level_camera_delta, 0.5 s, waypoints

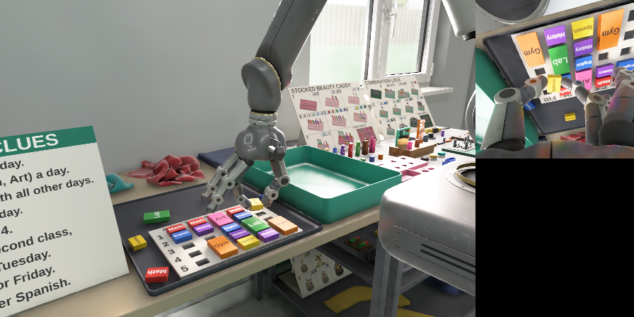R 33 313 701, -9 100 1, -96 -8 -28, 24, tips 0 -25 176, 30 111 167, 0 22 178, -30 111 167. Base. Camera 387, -1 29 96, 100 3 0

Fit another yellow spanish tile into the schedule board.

R441500415498382508485t500504499i500500500m500494498r500500499 B500500500
